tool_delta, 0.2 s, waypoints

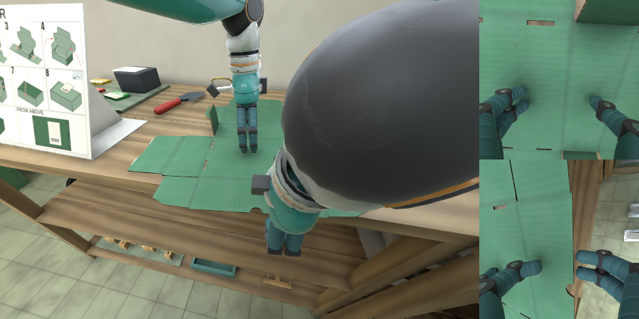R 63 243 164, 3 91 42, -8 42 -90, 40, tips 0 -29 129, 12 28 130, -12 28 130. L 25 221 357, 9 100 -1, 8 1 100, 85, tips 0 51 145, 12 -52 145, -12 -50 147. Base. Head 4 40. Camera 240, 0 65 76, 100 0 0

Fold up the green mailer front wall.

R500489506500500500501t500500500i500500500m500500500 L501498512499500500498t500500500i500503502m500501500 B500500500 E500499
